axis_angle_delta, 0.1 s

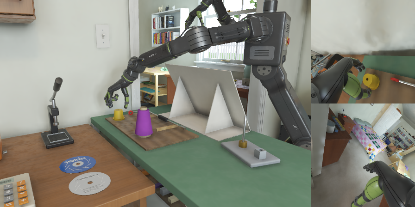R 483 -127 469, 0 0 -100, 100 0 0, 96, tips 15 -12 123, 21 106 124, 4 106 125, -13 107 122, -28 104 102. L 568 545 76, 0 0 -100, -94 -33 0, 60, tips 15 -10 124, 24 -85 125, 6 -85 125, -10 -40 66, -21 -39 60. Base. Camera -180 1368 361, 53 -81 -24, -84 -54 -1

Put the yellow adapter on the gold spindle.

right position: 0.0 0.0 0.0; rotation: 0.27 0.96 -0.09 0.1
left position: 0.0 0.0 0.1; rotation: 0.64 -0.55 0.53 0.1; gripper: 5.4; thumb: 0.0 -0.1 0.0; index: 0.0 0.3 0.0; middle: 0.0 0.4 0.0; ring: 0.0 -0.1 0.0; little: 0.0 -0.1 0.0
base: 0.0 0.0 0.0
